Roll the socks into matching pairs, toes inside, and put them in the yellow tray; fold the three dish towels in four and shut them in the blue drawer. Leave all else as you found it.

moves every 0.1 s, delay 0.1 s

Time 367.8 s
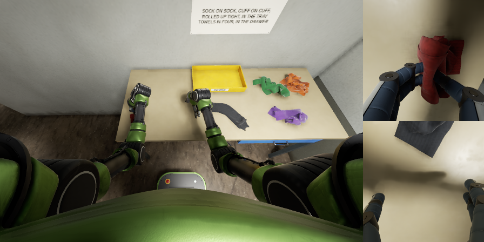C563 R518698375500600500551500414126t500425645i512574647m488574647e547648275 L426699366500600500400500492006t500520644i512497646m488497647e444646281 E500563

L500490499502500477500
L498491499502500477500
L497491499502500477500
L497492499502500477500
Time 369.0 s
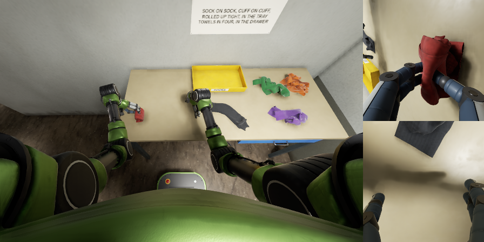C563 R518698375500600500551500414126t500425645i512574647m488574647e547648275 L424694366567574505427568493006t500519643i512496647m488496647e430644283 E500563

L479503497502500483500
L481506497502500486500
L482508497502500489500
L485510497501499492500
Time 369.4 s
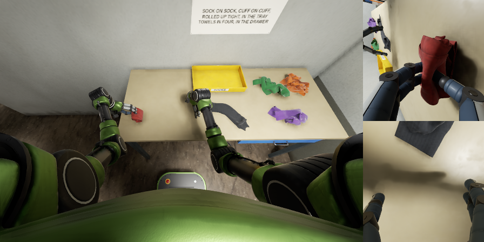C563 R518698375500600500551500414126t500425645i512574647m488574647e547648275 L417695366582557506443582495006t500519643i512496647m488496647e421640287 E500563

L489511497
L493511498500500497500
L496509499
L498506499
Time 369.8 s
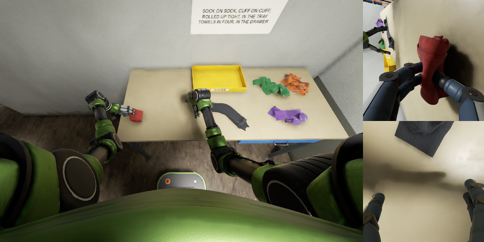C563 R518698375500600500551500414126t500425645i512574647m488574647e547648275 L414699365585553507448585495006t500519643i512496647m488496647e419639288 E500563

hold
hold
hold
hold
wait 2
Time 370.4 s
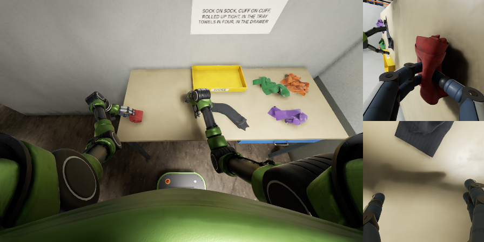C563 R518698375500600500551500414126t500425645i512574647m488574647e547648275 L413700365585552507448585495006t500519643i512496647m488496647e418638289 E500563

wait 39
L502499499
L504498499
L506497499
L508496500
L509496500
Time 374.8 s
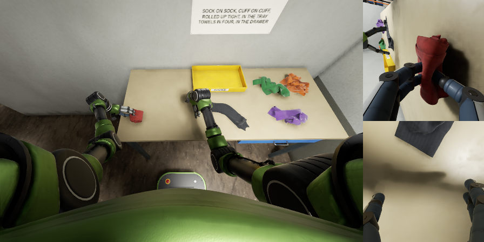C563 R518698375500600500551500414126t500425645i512574647m488574647e547648275 L414700365585552507448585496006t500519643i512496647m488496647e418638289 E500563

L510497500
L510499500
L511500500
L511501499
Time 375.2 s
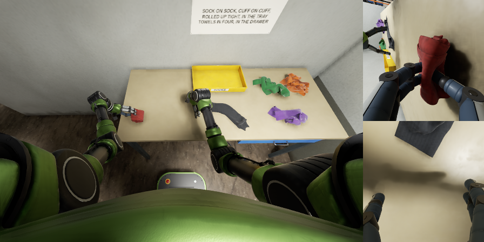C563 R518698375500600500551500414126t500425645i512574647m488574647e547648275 L416699366585552507448585495006t500519643i512496647m488496647e419639288 E500563

L510502499
L508502499
L506501500
hold
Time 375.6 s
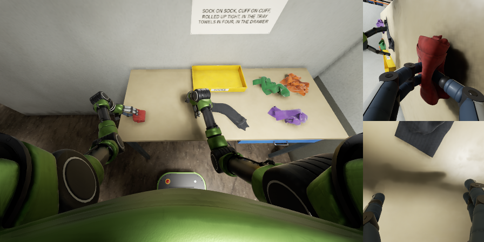C563 R518698375500600500551500414126t500425645i512574647m488574647e547648275 L419700366585552507448585496006t500519643i512496647m488496647e421640287 E500563

L503500499
L502500499
hold
hold
hold
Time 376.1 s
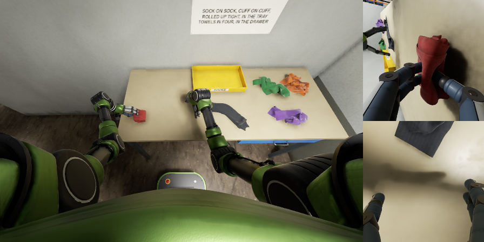C563 R518698375500600500551500414126t500425645i512574647m488574647e547648275 L420701366585552507448585495006t500519643i512496647m488496647e421640287 E500563

hold
L501499499500500507500t500482494i500515492m500516491
L501500499499500514500t500487497i500505496m500506495
L502500499499500520500t500494501i500495499m500495498
L503500499498500522500t500497502i500492500m500492499
L502499499498500522500i500493500m500493500
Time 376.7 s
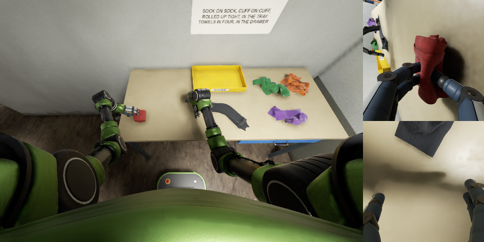C563 R518698375500600500551500414126t500425645i512574647m488574647e547648275 L420701366579561506439579495008t500517644i512492647m488492647e424641286 E500563

L503499499498500522500t500498501i500495499m500495499
L503499500499500521500i500497499
L504500499499500521500
L504500500499500521500
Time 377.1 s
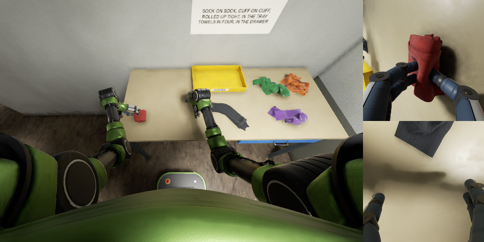C563 R518698375500600500551500414126t500425645i512574647m488574647e547648275 L420702366560580505421561493014t500515646i512484646m488484646e431644283 E500563

L504501499498500521500t500497499m500498500
L505501499498500522500t500495498i500503499m500502500
L504500500498500521500t500492497i500506499m500505499
L504500500499500515500t500491496i500507498m500507498
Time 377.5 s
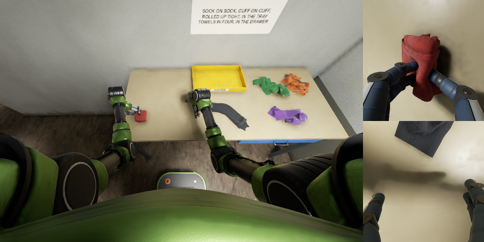C563 R518698375500600500551500414126t500425645i512574647m488574647e547648275 L420702366544590504410544492013t500513645i512484646m488483646e434645281 E500563

hold
L501500499t500494498m500505499
Lt500495498i500504499m500504499
Lt500496498i500503499m500503499
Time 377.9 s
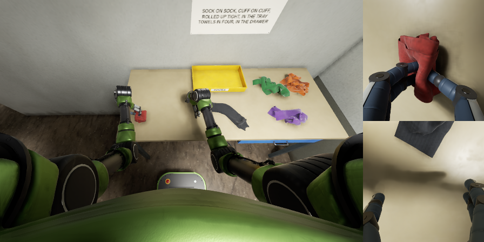C564 R522701375500600500551500414126t500425645i512574647m488574647e551651275 L425705367532595502405532493009t500511644i512486646m488485646e441649281 E500563

Lt500496499
Lt500497499i500502500m500502500
hold
L501500499
Lt500497499
Lt500498500i500501500m500502500
Lm500501500
Lt500499500
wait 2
L499500499500500502500t500500499i500499500m500499500
L498500499500500504500t500509500i500492500m500493500
